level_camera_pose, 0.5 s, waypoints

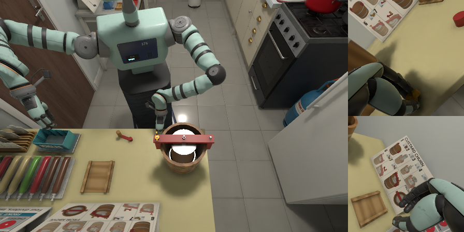R -455 516 307, 1 100 0, 42 0 -91, 17, tips 13 25 104, 18 54 105, 4 54 105. L -91 832 426, 0 100 0, 0 0 100, 11, tips 13 -24 104, 18 -47 106, 3 -49 105. Base. Camera 1608, -1 84 54, 100 2 0
R386629327501600500542500409017t500500500i500500500m500500500 L477708357500600500500500600011t500500500i500500500m500500500 B500500500

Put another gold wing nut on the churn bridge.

Ri500499500m500499500 L483662353500600501529499596000t501493498i500505498m500501500
